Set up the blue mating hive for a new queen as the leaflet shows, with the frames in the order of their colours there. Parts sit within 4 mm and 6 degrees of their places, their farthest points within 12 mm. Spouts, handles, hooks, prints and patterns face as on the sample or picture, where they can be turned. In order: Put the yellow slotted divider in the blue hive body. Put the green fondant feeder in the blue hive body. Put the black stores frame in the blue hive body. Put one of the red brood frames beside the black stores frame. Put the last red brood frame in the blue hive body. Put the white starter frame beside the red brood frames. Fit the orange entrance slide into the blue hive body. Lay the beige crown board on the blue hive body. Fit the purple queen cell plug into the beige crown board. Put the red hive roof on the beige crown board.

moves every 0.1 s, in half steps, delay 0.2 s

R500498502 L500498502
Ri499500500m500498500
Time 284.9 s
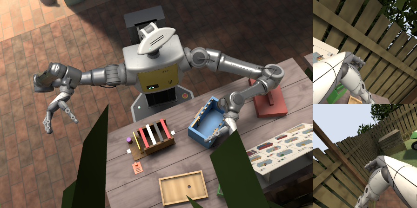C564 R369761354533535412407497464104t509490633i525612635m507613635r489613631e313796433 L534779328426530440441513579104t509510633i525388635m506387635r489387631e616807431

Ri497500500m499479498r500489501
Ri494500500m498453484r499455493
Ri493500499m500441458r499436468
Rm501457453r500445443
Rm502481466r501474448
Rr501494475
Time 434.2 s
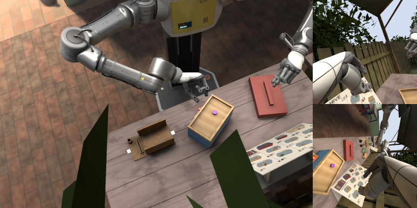C564 R521757381538572442584500555017t515527634i516574635m507546580r489544571e403689407 L599757393447569452519566573017t515474634i517427635m507453581r489457571e669740514

L515564533489518468500
L515566533489518466500m500500501e497512516
L515566531487518467500
L517566533487518467500
L517564533487518467500
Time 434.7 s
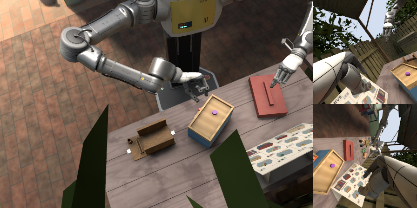C564 R521757381538572442584500555017t515527634i516574635m507546580r489544571e403689407 L604774401461577450549564559017t515472634i516426635m507453580r489457572e668742520

L516566535489520466500
L515566533489520466500
L515566533487518467500
L515566533487518467500
L515566533487518467500
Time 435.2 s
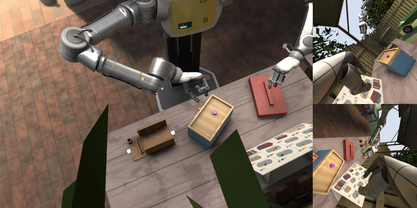C564 R521757381538572441584500555017t515527634i516574635m507546580r489544571e403690407 L610792409475580445575552541017t515473634i516426635m507453580r489457572e666746525

L515566533487518467500
L515566533487518467500
L517566533489518466500
L517566533489518466500
L515564531489516468500
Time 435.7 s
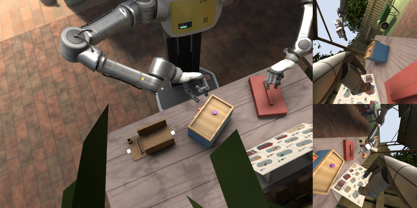C564 R521757381538572442584500555017t515527634i516574635m507546580r489544571e403690407 L615809417489577437592531522017t515473634i516426635m507453580r489457572e664751530

L513556529489514472500
L511542524491512478500
L505528516495508486500
L502512508498504492500
hold
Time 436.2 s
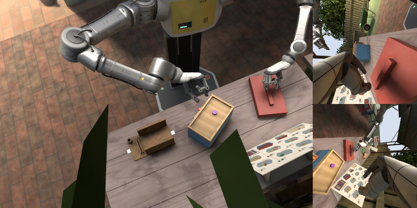C564 R521757381538572442584500555017t515527634i516574635m507546580r489544571e403690407 L619825424499571430599508507017t515473634i516426635m507453580r489457572e661756535

L498498502
hold
L498498502
hold
L498496502
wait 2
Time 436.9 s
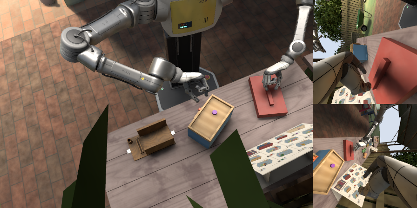C564 R521757381538572441584500555017t515527634i516574635m507546580r489544571e403690407 L620826424500571429600505505017t515473634i516426635m507453580r489457572e661757535

hold
L496510502
L496522502
L496530502
L496532502
L498530502
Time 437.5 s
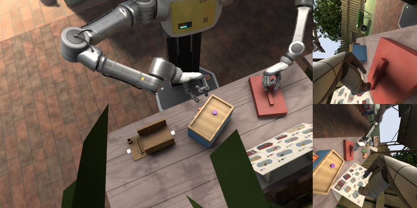C564 R521757381538572441584500555017t515527634i516574635m507546580r489544571e403690407 L620829424500571429600505505017t515473634i516426635m507453580r489457572e661758535

L498524502
L498520502
L498516502
L498510502
hold
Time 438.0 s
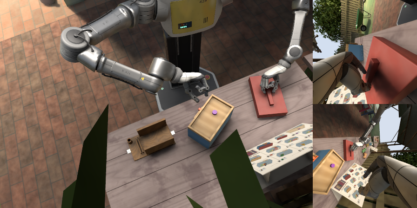C564 R521757381538572441584500555017t515527634i516574635m507546580r489544571e403690407 L619836425500571429600505505017t515473634i516426635m507453580r489457572e658764535

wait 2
Lt500497500i500502500
Lt501496500i500503500
Li500504500
Lt501496500
Li500504500
